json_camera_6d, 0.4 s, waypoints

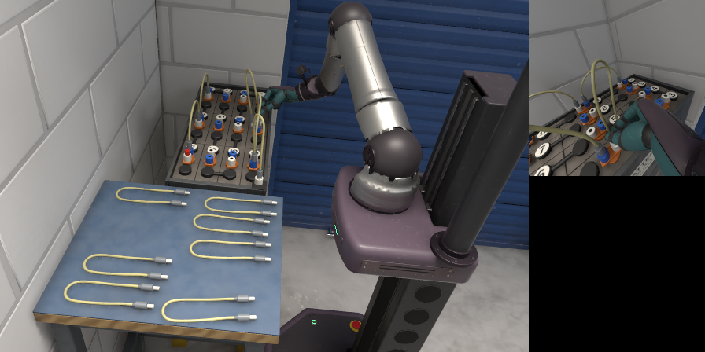R -10 -215 1458, -69 72 5, -54 -57 63, 0, tips 21 38 126, 18 54 126, 6 44 67, -10 41 60, -22 40 54. Base. Camera 792, 9 -79 -61
{"arm": {"position": [-0.010, -0.215, 1.458], "rotation": [-0.479, -0.406, -0.778, -0.537, -0.566, 0.626], "gripper": 0.000, "thumb": [0.021, 0.038, 0.126], "index": [0.018, 0.054, 0.126], "middle": [0.006, 0.044, 0.067], "ring": [-0.010, 0.041, 0.060], "little": [-0.022, 0.040, 0.054]}, "base": [0.000, 0.000, 0.000]}

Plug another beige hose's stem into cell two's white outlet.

{"arm": {"position": [-0.013, -0.214, 1.457], "rotation": [-0.494, -0.403, -0.771, -0.541, -0.551, 0.635], "gripper": 0.000, "thumb": [0.016, 0.052, 0.122], "index": [0.019, 0.043, 0.123], "middle": [0.006, 0.044, 0.068], "ring": [-0.010, 0.041, 0.061], "little": [-0.021, 0.040, 0.054]}, "base": [0.000, 0.000, 0.000]}
